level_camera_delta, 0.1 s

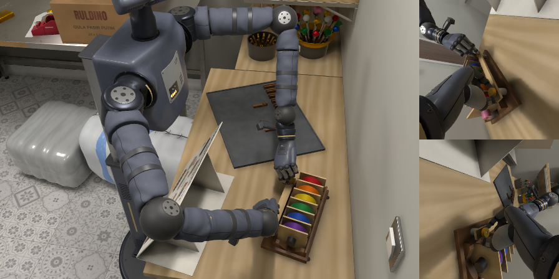R 143 1092 743, 43 89 12, -29 1 96, 14, tips 15 24 124, 16 64 126, 6 43 74, -10 40 66, -21 40 59. L 227 1093 927, 39 90 -21, 47 0 88, 8, tips 15 -31 124, 17 -64 125, 6 -43 68, -10 -40 61, -21 -40 55. Base. Camera 1170, -3 69 72, 100 4 0

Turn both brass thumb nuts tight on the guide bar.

R502500501500493500486t502522494i503481493m500500497r500500497l500500498 L502500501500494500492t501488497i500510497m500500497r500500498l501499498 B500500500
